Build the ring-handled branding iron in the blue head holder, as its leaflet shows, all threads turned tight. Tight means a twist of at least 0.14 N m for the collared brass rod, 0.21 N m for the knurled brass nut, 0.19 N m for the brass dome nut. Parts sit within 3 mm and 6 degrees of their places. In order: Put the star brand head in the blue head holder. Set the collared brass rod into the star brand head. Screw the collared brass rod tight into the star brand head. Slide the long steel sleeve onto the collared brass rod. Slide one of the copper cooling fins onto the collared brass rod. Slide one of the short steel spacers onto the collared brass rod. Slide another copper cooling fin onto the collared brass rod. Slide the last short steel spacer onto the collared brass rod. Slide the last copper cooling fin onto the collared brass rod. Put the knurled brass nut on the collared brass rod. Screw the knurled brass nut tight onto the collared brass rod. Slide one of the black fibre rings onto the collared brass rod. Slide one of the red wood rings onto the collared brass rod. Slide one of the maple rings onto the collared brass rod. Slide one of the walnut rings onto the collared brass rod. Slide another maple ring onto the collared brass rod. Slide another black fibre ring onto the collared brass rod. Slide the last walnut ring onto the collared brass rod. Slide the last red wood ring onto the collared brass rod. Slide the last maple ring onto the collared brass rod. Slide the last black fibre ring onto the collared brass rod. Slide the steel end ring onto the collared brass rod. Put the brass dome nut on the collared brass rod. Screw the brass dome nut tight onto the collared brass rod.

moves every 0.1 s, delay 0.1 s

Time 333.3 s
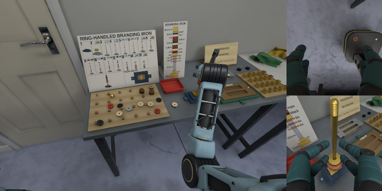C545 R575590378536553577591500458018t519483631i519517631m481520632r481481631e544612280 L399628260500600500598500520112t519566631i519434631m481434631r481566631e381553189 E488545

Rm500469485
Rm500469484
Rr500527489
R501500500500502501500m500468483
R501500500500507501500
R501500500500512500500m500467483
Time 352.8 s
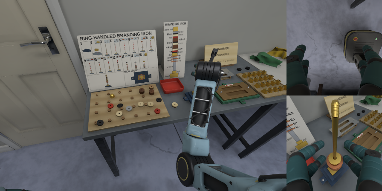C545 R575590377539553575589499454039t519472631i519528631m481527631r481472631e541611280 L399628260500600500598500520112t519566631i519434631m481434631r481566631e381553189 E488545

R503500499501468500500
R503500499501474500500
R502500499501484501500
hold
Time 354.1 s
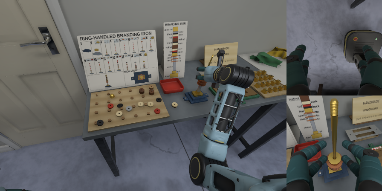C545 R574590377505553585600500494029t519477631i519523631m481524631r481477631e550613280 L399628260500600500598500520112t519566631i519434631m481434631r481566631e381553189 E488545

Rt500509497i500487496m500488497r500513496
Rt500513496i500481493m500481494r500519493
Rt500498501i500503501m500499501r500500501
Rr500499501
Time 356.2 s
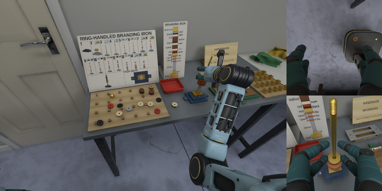C545 R574590377505553585600500494018t519482631i519516630m481521632r481479631e551613280 L399628261500600500598500520112t519566631i519434631m481434631r481566631e381553189 E488545

Rm500496499
Ri500499500r500504499
Rt500504499i500493498m500491497r500508497
Rt500508497i500487495m500485494r500515494
Rt500512495i500482492m500478491r500521491
Rt500508497i500487495m500480493r500520493
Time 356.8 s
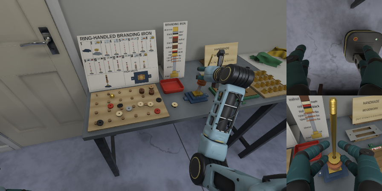C545 R574590377505553585600500494011t519485630i519513629m481520631r481480631e551613280 L399628261500600500598500520112t519566631i519434631m481434631r481566631e381553189 E488545

Rt500503499i500495498m500482494r500517494
Rt500492504i500513505m500497500r500503500
Ri500513505m500496500r500504500
Rr500505500
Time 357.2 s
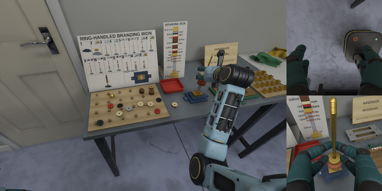C545 R574590377505553585600500494000t519490628i519504626m481520631r481480631e551613280 L399628261500600500598500520112t519566631i519434631m481434631r481566631e381553189 E488545

Rm500494499r500506499
Rm500493499r500507499
R501501500m500493498r500508498
Rm500492498
Rr500509498
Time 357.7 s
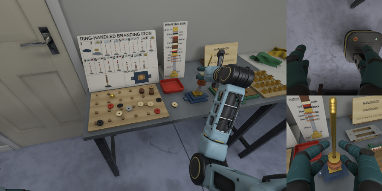C545 R574590377505553585600500494017t519483631i519516631m481521632r481479632e551613280 L399628261500600500598500520112t519566631i519434631m481434631r481566631e381553189 E488545

Rm500491498r500510498
Rm500490497r500510497
Rr500511497
R501500500500503500500m500489497
R501500500500508500500m500488496r500512496
R500500500500513500500
R500500500500515500500m500487496r500513496
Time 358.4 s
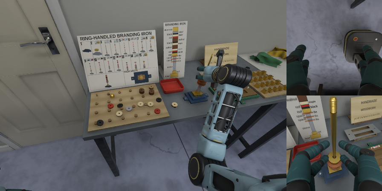C545 R574590378509553584599500489017t519483631i519517631m481520632r481480632e550613280 L399628261500600500598500520112t519566631i519434631m481434631r481566631e381553189 E488545

R501500500500513500500m500487495r500513496
Rm500486495r500513496
R501500500501504500500m500485494r500514495
Rm500484494
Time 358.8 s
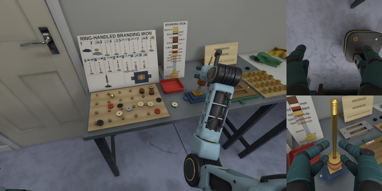C545 R574590377520553582597500477017t519483631i519517631m481521632r481481632e546612280 L399628261500600500598500520112t519566631i519434631m481434631r481566631e381553189 E488545

Rr500514495
Rm500483494r500514495
R501500499500501500500m500482493r500515495
R501500500500506501500
R501500500500511501500m500481493
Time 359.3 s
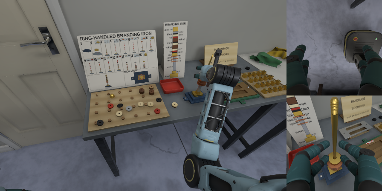C545 R574590377521553582597499476017t519483631i519517631m481521632r481481631e545612279 L399628261500600500598500520112t519566631i519434631m481434631r481566631e381553189 E488545

R501500500500510500500m500480492r500516495
hold
R501500500500503500500m500479492
Rr500517495
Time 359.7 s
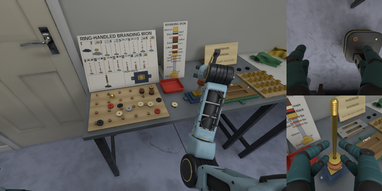C545 R574590377529553580594500467017t519483631i519517631m481521632r481481631e543612280 L399628261500600500598500520112t519566631i519434631m481434631r481566631e381553189 E488545

Rm500478491
Rm500477491
R501500499500503500500m500477490r500518494
R501500499500509500500m500476490
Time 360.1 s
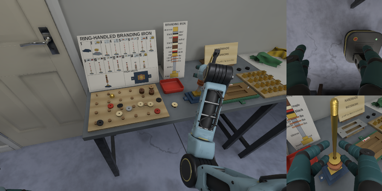C545 R574590378529553579594500466017t519483631i519517631m481521632r481481631e543612280 L399628261500600500598500520112t519566631i519434631m481434631r481566631e381553189 E488545

R501500500500511500500
R501500500500509500500m500475489r500519494
Rm500474489
Rm500474488
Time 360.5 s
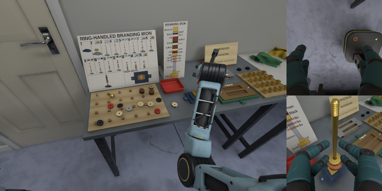C545 R575590378537553576590499457017t519483631i519517631m481521632r481481631e541611280 L399628261500600500598500520112t519566631i519434631m481434631r481566631e381553189 E488545

Rm500473488
Rr500520493
Rm500472487
R501500500500506500500e499499501
R501500500500511500500m500471486r500521493
R501500500500511500500
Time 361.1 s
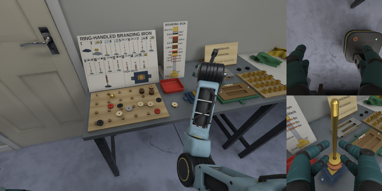C545 R575590378539553575589499454017t519483631i519517631m481521632r481481631e540611280 L399628261500600500598500520112t519566631i519434631m481434631r481566631e381553189 E488545

Rm500470485
R501500499m500469485r500522492
hold
Rm500469485r500523492
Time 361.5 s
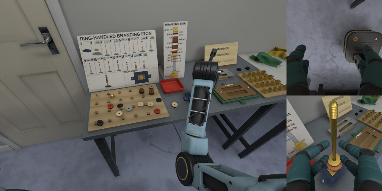C545 R575590378545553572585499448017t519483631i519517631m481519631r481480632e539610281 L399628260500600500598500520112t519566631i519434631m481434631r481566631e381553189 E488545

Rr500524491
Rt500488500i500512501m500481489r500513494
Ri500512500m500483489r500512493
Rm500485490r500511494
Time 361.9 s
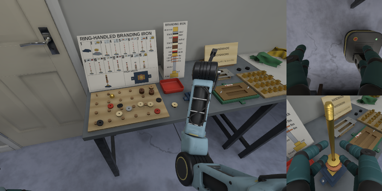C545 R575590378545553572585499447028t519477631i519521631m481518631r481479632e539610281 L399628260500600500598500520112t519566631i519434631m481434631r481566631e381553189 E488545

Rm500487492r500510495
Rm500489493r500509496
Rm500491495r500508497
Rm500493496r500506497
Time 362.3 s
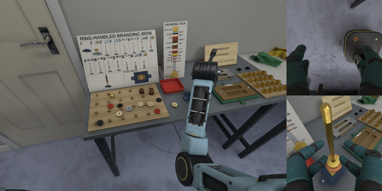C545 R575590377545553572585499447041t519471631i519528631m481518628r481478629e539610281 L399628260500600500598500520112t519566631i519434631m481434631r481566631e381553189 E488545

Rm500494498r500505498
Rm500496499r500504499
Rm500497499r500502500
Rm500499500r500501500
Rm500500501r500500501
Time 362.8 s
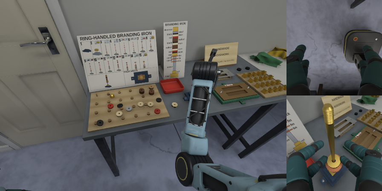C545 R575590377545553572585499447041t519471631i519528631m481519628r481478629e539610281 L399628260500600500598500520112t519566631i519434631m481434631r481566631e381553189 E488545

Rm500502501r500499501
Rm500503501r500498501
Rm500504501r500497501
Rm500504501r500496501
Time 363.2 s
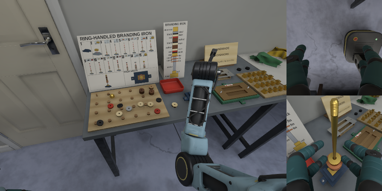C545 R575590377545553572585499447041t519471631i519528631m481523630r481476630e539610281 L399628260500600500598500520112t519566631i519434631m481434631r481566631e381553189 E488545

R501499499m500504501r500496501
Rm500504501
Rr500498500
R501500499
hold
R501500499501499500500t500501500i500499500m500499500r500502500
R501499499501492500500r500501500
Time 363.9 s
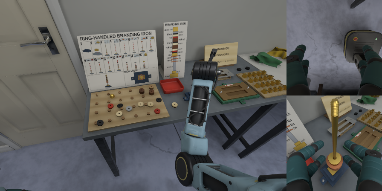C545 R575590377545553572585499447041t519471631i519528631m481528631r481472631e539610281 L399628260500600500598500520112t519566631i519434631m481434631r481566631e381553189 E488545

R502498498500483500500
R503499499500473501500
R503499499500467501500
R503500499500468500500e528506500
